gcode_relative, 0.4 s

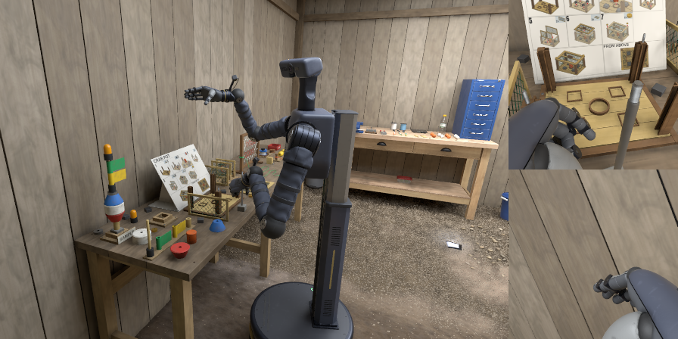R 554 -118 1338, 46 83 -31, 86 -33 39, 96, tips 15 -12 123, 21 106 124, 4 106 125, -13 107 122, -28 104 102. L 342 -120 871, -9 -58 -81, -99 15 0, 35, tips 15 -12 125, 15 -81 125, 6 -43 74, -10 -40 66, -22 -39 60. Base. Camera 168 1302 1428, 7 -95 -29, -100 -8 2

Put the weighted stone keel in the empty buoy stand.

T2 G91 G1 X-0.7 Y-6.4 Z-29.0 A-0.1 B0.0 C-0.3 S35.3
